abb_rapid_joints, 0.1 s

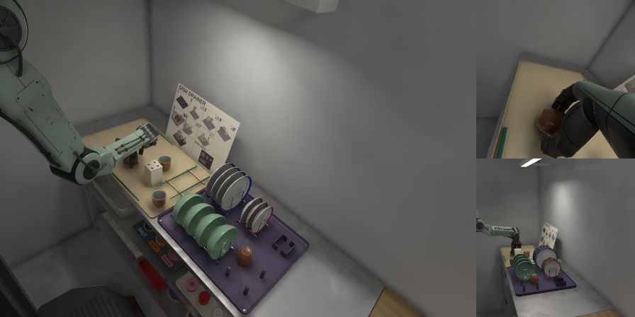R joints -29 11 68 36 -59 -45, 458 355 838, -21 9 -97, 42 91 0, 66, tips 20 14 149, 31 99 150, 8 99 150, -13 48 79. Torso joints 832. Base. Camera 60 -622 1729, 59 51 -63, 74 -65 16
MoveAbsJ [-28.7,11.3,68.3,35.6,-59.4,-45.0], vmax, fine, tool0;
g_MoveTo 66.2;
Set_thumb [19.7,13.5,148.9];
Set_index [31.0,99.0,150.0];
Set_middle [8.3,98.6,150.0];
Set_ring [-13.3,48.2,79.3];
Set_torso [832.0];
Set_base [0.0,0.0,0.0];

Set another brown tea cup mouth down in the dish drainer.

MoveAbsJ [-33.9,6.7,76.0,24.4,-53.0,-40.3], vmax, fine, tool0;
Set_thumb [19.8,13.6,148.9];
Set_index [31.0,99.2,150.0];
Set_middle [8.3,98.8,150.0];
Set_ring [-13.3,48.1,79.4];
